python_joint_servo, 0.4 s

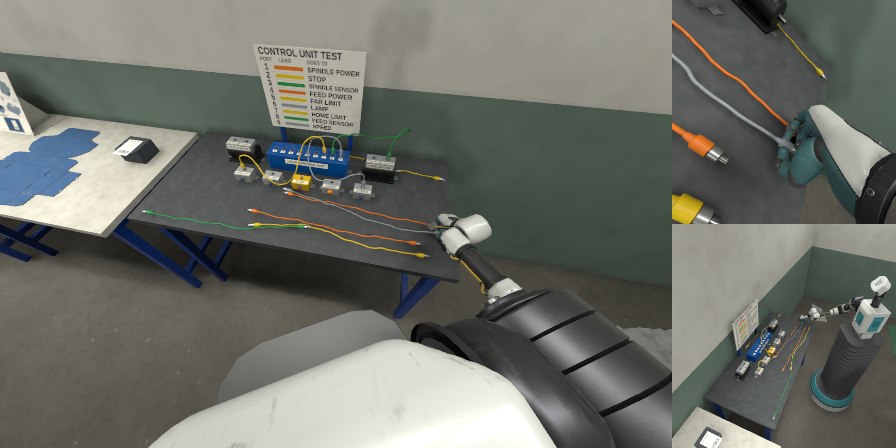R joints -13 43 85 24 -40 33, 369 -538 2, 0 0 -100, 91 -42 0, 2, tips 18 36 105, 18 59 108, 7 45 63, -10 43 56, -22 41 51. Torso joints 438. Base. Head -18 55. Camera 59 -29 730, 54 -18 -82, -32 -95 0
arm.servo_j([-0.224, 0.747, 1.478, 0.412, -0.699, 0.572])
arm.gripper.move(0.002)
arm.move_thumb(0.018, 0.036, 0.105)
arm.move_index(0.018, 0.059, 0.108)
arm.move_middle(0.007, 0.045, 0.063)
arm.move_ring(-0.010, 0.043, 0.056)
arm.move_little(-0.022, 0.041, 0.051)
torso.move(0.438)
base.move(0.000, 0.000, 0.000)
head.move(-0.323, 0.959)

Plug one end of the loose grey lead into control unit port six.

arm.servo_j([-0.264, 0.776, 1.468, 0.409, -0.660, 0.616])
arm.gripper.move(0.000)
arm.move_thumb(0.021, 0.058, 0.091)
arm.move_index(0.023, 0.036, 0.092)
arm.move_ring(-0.010, 0.043, 0.055)
arm.move_little(-0.021, 0.041, 0.051)
head.move(-0.324, 0.959)
